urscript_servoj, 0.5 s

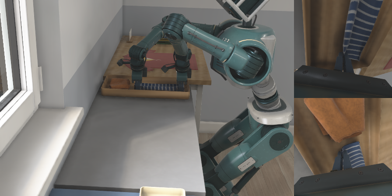R joints 97 15 -109 82 -90 94 -116, 496 -120 786, 0 -38 -93, 2 -93 38, 5. L joints 116 -3 -119 114 95 -33 113, 288 -126 788, 0 -38 -93, 1 -92 38, 5. Torso joints 251. Base. Camera 359 1727 1461, 5 -93 -37, -100 -6 3
servoj([1.6972, 0.2667, -1.9079, 1.4305, -1.5666, 1.6424, -2.0201]) # right
rq_move(244) # right
servoj([2.0191, -0.0495, -2.0695, 1.9829, 1.6648, -0.5738, 1.9727]) # left
rq_move(244) # left
set_torso([0.251])
set_base([0.000, 0.000, 0.0000])

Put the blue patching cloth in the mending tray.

servoj([1.6691, 0.3789, -1.8113, 1.4917, -1.5225, 1.5093, -2.0576]) # right
rq_move(186) # right
servoj([2.0380, -0.1202, -2.0152, 1.8888, 1.8841, -0.8398, 1.8337]) # left
rq_move(186) # left
